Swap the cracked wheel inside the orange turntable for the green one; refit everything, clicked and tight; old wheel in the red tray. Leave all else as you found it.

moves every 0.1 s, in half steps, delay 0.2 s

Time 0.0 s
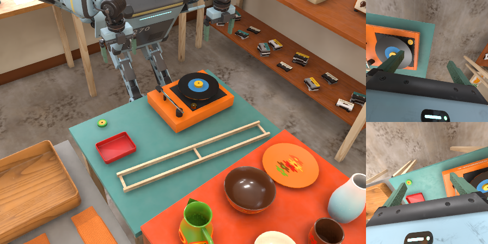C546 R441708534500600500587501550110e371655566 L541705568501600500587499550110e571670637

hold
B501499505
B502497518
B504495535
B506493550
B508491561
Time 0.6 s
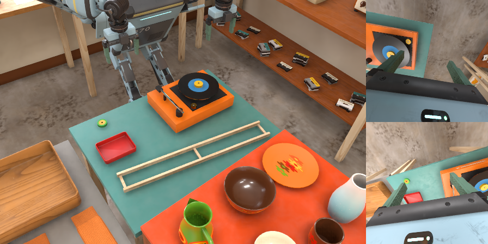C546 R445708533500600500585501553110e373655564 L544705571501600500585499553110e571670639

B509491565
B508491562
B507492556
B505494544
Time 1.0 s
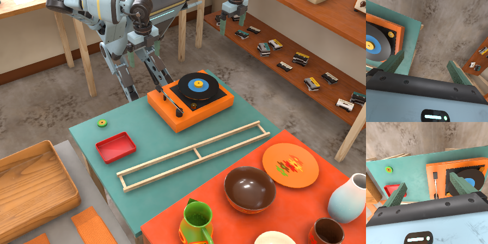C546 R469708530500600500574501568110e391654548 L559705585501600500574499567110e573670656

B503496527
B501498510
hold
hold
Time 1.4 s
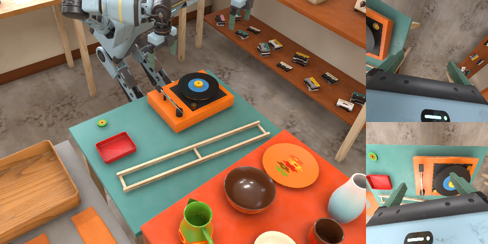C546 R484708530499600500565501576110e407654538 L567705596501600500566499575110e572670670

hold
hold
hold
hold
hold
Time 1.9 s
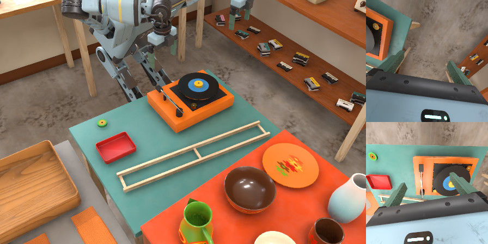C546 R483708530500600499566501576110e406655538 L566705595501600500566499575110e572670670

R502500496
R503500492498502496500
R502502486495504494500
R504500481493506493500
R505500475491508489500
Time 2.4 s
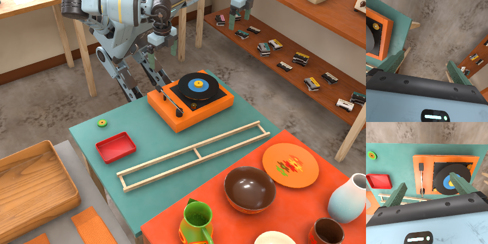C546 R484708529501600498566500575110e406655538 L566705595501600500566499575110e572670670

R507500471488508487500
R508498465488508485500
R511496458486510483500
R511496454486512482500
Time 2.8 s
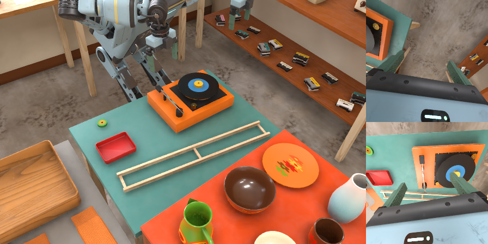C546 R485708523509599491570500571110e403656537 L566705595501600500566499575110e572670670

R510492450484512480500
R510490447481512476500
R512486444481512474500
R511484442481512472500
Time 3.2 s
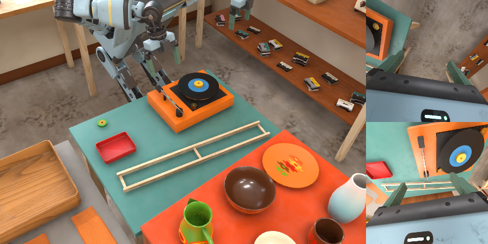C546 R487707513522595478576497565110e400658537 L566705595501600500566499575110e572670670

R511480440480512470500
R511474440478510468500
R509470443478508466500
R510466445478506464500
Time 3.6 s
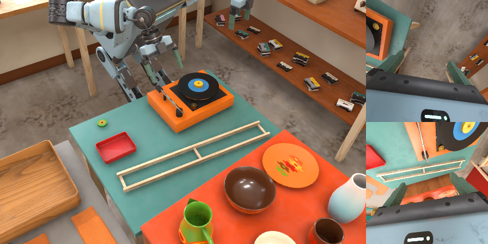C546 R490703500539584462580489559110e393662536 L566705595501600500566499575110e572670670

R508464447478506462500
R508460451478504462500
R507454457477500460500e467536496
R506452465477496460500e468536498
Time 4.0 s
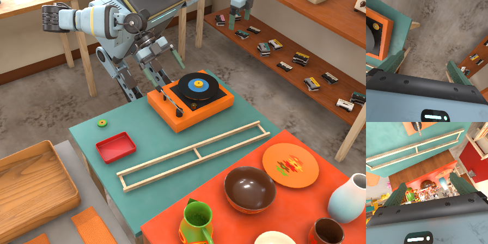C546 R492694487560560447577475559110e385670534 L566705595501600500566499575110e572670670

R505452475477494460500e469542495
R506452485477490460500e471544495
R506454497478486462500e473548495
R503456510478482464500e473552495
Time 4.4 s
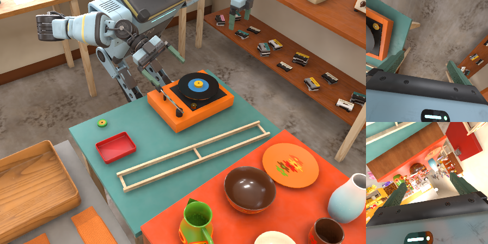C546 R494683481577529443564464568110e378679533 L566705595501600500566499575110e572670670

R502460520478476464500e473552497
R504464532480472466500e479552496
R503472544480470470500e481556496
R502480552479468474500e485558496
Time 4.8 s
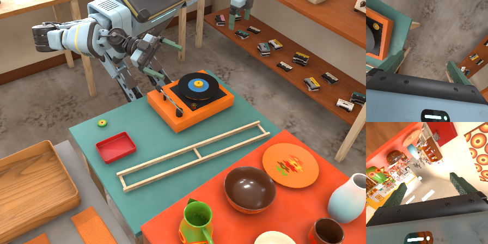C546 R494675484588502453544462581110e374687533 L566705595501600500566499575110e572670670

R499488561479466478500e491560495
R497496565482462480500e493562495
R495506565482460484500e498558496
R495518559485462492500e500554496
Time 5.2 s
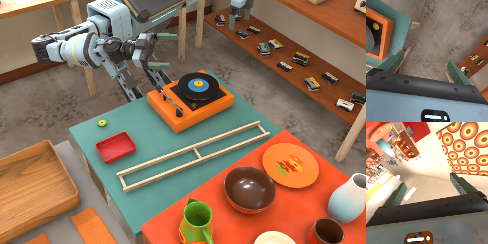C546 R495671497595479478515469594110e371699532 L566705595501600500566499575110e572670670

R491524543490464497500e507554495 Le502506498
R492530517494470503500e511546493
R493528491498478504500e513532492
R495528472505486507500e519526490
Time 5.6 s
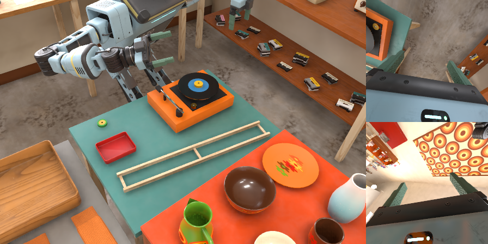C546 R493676507596474509485478596110e372714530 L566705595501600500566499575110e572670670

R500528468507490509500
R507534471507490511500
R514540480505486511500
R523546493502484514500
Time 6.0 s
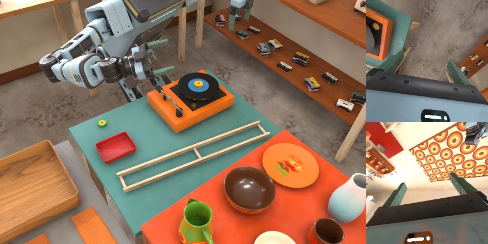C546 R492682502596479517478473594110e375718529 L566705595501600500566499575110e572670670

R535554506500480518500
R542558519496478521500e550516478
R550560530495476523500e554510478
R553560538493474523500e560506477
